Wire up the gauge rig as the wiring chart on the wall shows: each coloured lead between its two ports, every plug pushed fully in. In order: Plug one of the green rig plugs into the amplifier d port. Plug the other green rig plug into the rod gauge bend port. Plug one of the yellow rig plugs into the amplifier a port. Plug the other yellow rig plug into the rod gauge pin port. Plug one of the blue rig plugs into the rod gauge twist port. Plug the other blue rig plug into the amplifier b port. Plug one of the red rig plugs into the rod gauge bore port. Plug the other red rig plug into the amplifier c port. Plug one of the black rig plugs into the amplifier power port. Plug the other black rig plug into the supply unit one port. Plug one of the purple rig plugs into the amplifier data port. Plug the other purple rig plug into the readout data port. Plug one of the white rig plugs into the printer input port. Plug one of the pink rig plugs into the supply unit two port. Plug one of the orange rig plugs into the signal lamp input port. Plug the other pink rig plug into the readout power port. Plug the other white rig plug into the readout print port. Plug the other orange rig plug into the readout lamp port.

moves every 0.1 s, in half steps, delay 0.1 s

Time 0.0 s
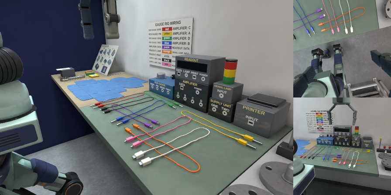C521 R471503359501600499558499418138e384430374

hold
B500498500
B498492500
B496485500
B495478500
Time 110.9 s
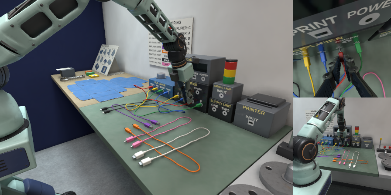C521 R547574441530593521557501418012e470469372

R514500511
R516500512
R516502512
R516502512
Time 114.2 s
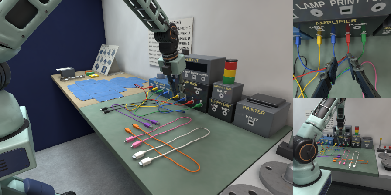C521 R530564437521592532583500445028e465458357

R421494502503414500500
R417492503503412500500e535536429
R418492502504414501500
R418492502503412503500
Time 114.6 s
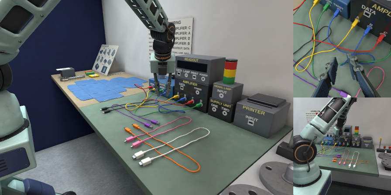C521 R512563437498592539600499506028e470464342

R419494503503412503500
R418494505503412503500
R417494506503414503500
R415494507501412501500
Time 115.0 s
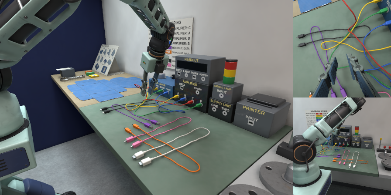C521 R494562438473591531575500566028e477473341

R415496507501412501500
R414494509501412501500e521538550
R414496509501414501500
R411502509500414503500
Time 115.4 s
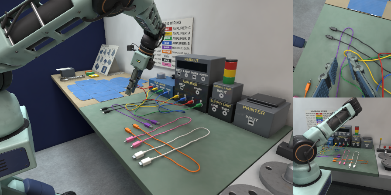C521 R478561440461591512527499596028e480478348

R408516509500414503500
R415530507501420501500
R425544506500432500500
R442546505500448500500
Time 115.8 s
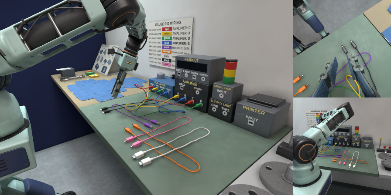C521 R460565442460591487466499594028e481484363

R463538504500466500500
R480522500500482500500
R492508500
hold
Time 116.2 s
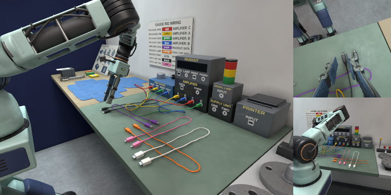C521 R452572442464591477446500584028e480488373

hold
R504510501507500504500
R509522503514498508500e519528471
R509534503516496510500
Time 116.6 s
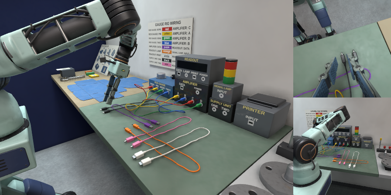C521 R453574443462591480446496584028e481489372

R506540503513498510500
R503536503
R503526500504500501500
R500512500
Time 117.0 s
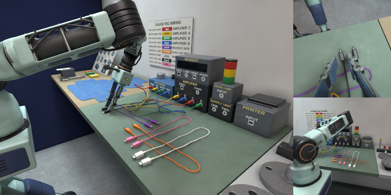C521 R454582443458590487445486582028e485497368

R500504500500500500500
hold
R500500500500500500472
hold
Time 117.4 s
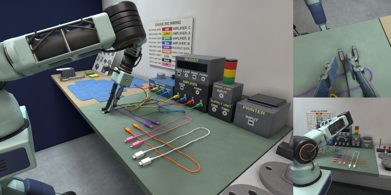C521 R454582443458590487445486582028e485497368

hold
hold
hold
hold
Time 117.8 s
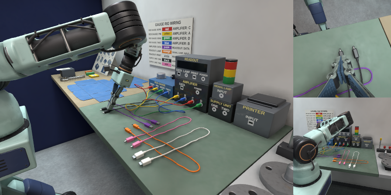C521 R454582443458590487445486582000e485497367

R500492500
R500476500
R500464500
R500462500
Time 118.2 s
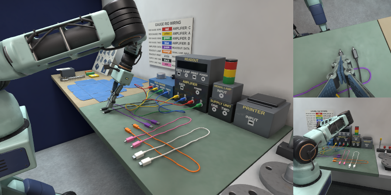C521 R454578443458590487445486582000e484494367

R500472500
hold
hold
hold
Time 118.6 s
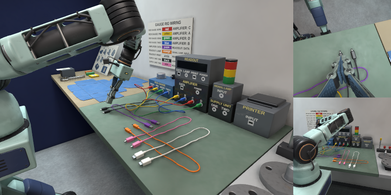C521 R454574443458590487445486582000e484492367

R497500500493500496515
R494500497486502492528
R493500499483502489500
R494500497486502489500
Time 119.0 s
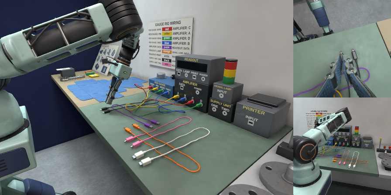C521 R453574443462590480446496584018e482490372

R496500499493502493500
hold
hold
R499512501
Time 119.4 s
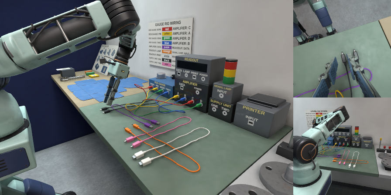C521 R452574443465591477446500584028e481489374

R497524500500498500500e506520506
R497536500
R497542500500498500500
R497536500
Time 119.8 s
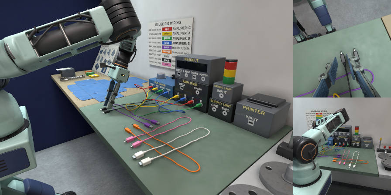C521 R452581443465591477445500584028e482493375

R499526499
R500512500
R500504500
hold
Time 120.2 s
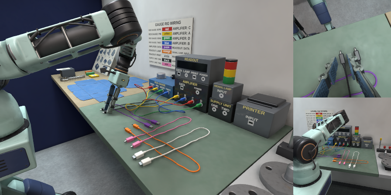C521 R452584443465591477445500584028e482495376

R500502500500500500472
hold
hold
hold
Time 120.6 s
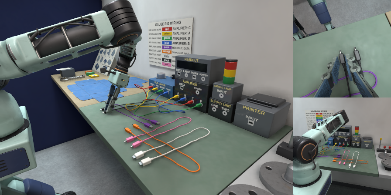C521 R452585443465591476445500583012e482495376

hold
hold
R500496500
R500484500
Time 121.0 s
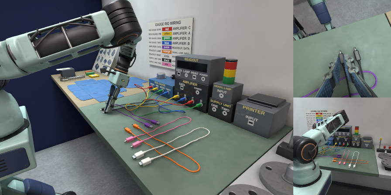C521 R452584443465591477445500584012e482495376

R500468500
R500462500
R500466500
R500482500
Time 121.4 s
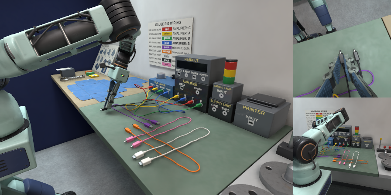C521 R452577443465591477445500584012e481491374

R500494500
hold
hold
R508486500500510500500
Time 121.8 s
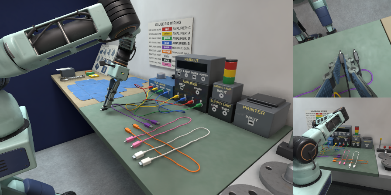C521 R452577443465591477445500584012e481490374

R520468497500524500500
R537446494500542500500e505474449
R551436493499558501500
R571442490499572501500
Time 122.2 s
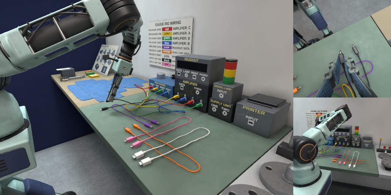C521 R459566442460591488472501596012e481485365

R585454487500582500500
R594470485501586501500
R597480485501586501500
R600486485499586501500e486474431
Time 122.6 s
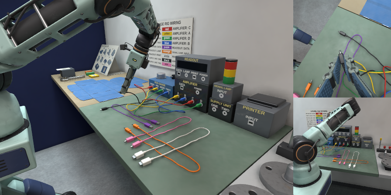C521 R479559438460590515535500594012e479477347

R597486485497588500500e480470440
R596486487499588499500
R596486487499586499500
R593486487500586500500
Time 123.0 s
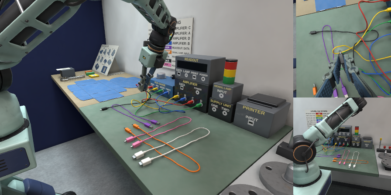C521 R500556435477591536585501552012e474470337

R592486488500586500500
R593486490499588499500
R593488492499588499500
R593488492499588499500
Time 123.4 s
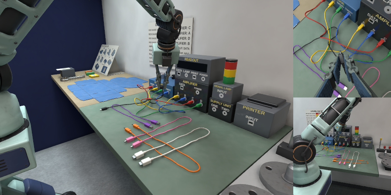C521 R520553433503590543599501489012e467460338

R595488494497588500500e470466560
R593498498497584500500e480480575
R588512504497578497500e491496585
R568532513497560497500
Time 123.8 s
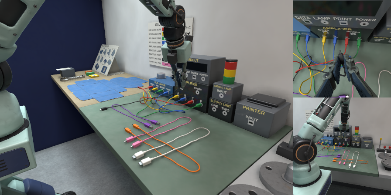C521 R541552432527591532574502433012e463456353

R546548519497538497500
R530548518499522499500
R517536514499512499500
R507520507
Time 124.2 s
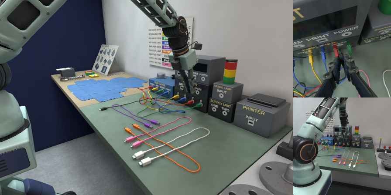C521 R549561435534591525558500419012e466461364

R500508503
hold
R497500500500500500500
R500500500
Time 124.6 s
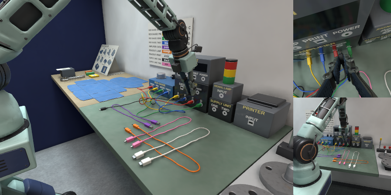C521 R549561435535591525558500419012e466461365

hold
R503502503
R507502504
R507502504500502500500
R507500504
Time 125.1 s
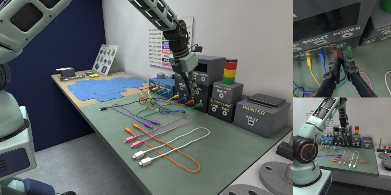C521 R550562436534591525558500419012e467462365

R509498505
R511500505
R510502507
R509500505
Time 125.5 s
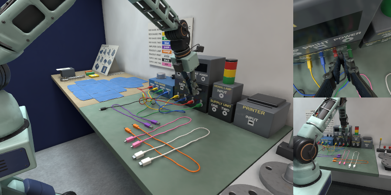C521 R552562437534591524557500418012e468464366

R510498507
R511498508
R513500510
R516500512
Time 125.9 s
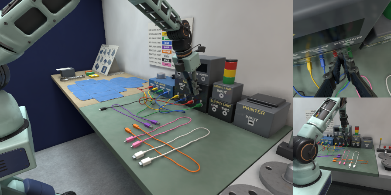C521 R553562438534591524557500418012e469466367

R517500514
R516500512
R520500514
R523500516
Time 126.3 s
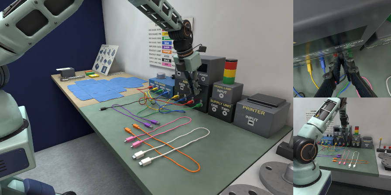C521 R554562438533591523557500418012e470467368

R503502503501500499500
hold
hold
hold
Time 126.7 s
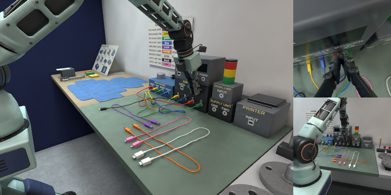C521 R554562438533591523557500418012e469466368

R503500503501500499500
hold
R503500503503500497500
R501498501
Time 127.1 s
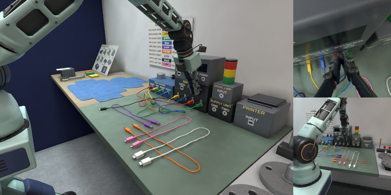C521 R554562438534591524557500418012e469466368

R500498500
hold
hold
hold
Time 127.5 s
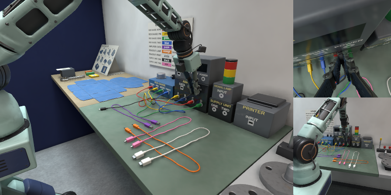C521 R553562438534591524557500418012e469466367

R500498500500500500516
hold
hold
hold
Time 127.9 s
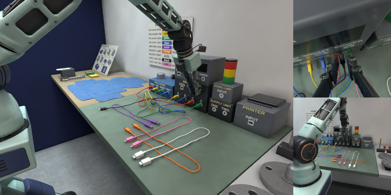C521 R554562438534591524557501418028e469466367

R499500499
R489490492
R478478485
R468468481500498500500
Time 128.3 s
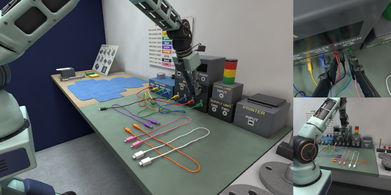C521 R551559437534591525557500418028e467463366

R460466478500492500500
R446474484500478500500
R433484492500462500500
R426496502500446500500
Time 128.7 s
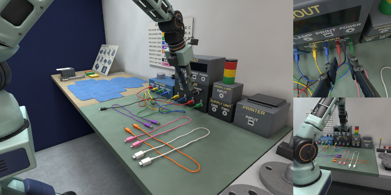C521 R540554434531590530570500428028e461454357

R424502507500436500500
R418506510499430501500
R415506513500428503500
R414508515501426501500e533534446
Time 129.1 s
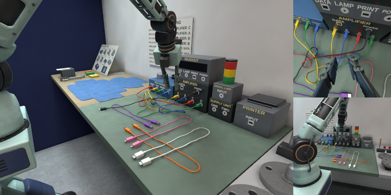C521 R522555436513591540595499470028e463456346

R410508513501422501500
R408508515501422501500
R406508518501420501500
R403510518500418503500
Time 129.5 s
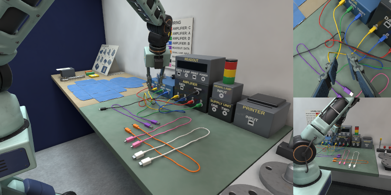C521 R502557439489591540596499528028e470463339

R403510518499416501500
R400510521500414500500
R396510522501414501500
R394510521500414503500e530546559
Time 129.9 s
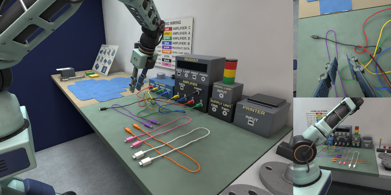C521 R480559443467591525560499580028e477472345

R394512521500412500500e523544572
R396522522500416500500
R400534521500420500500
R416546519500432500500
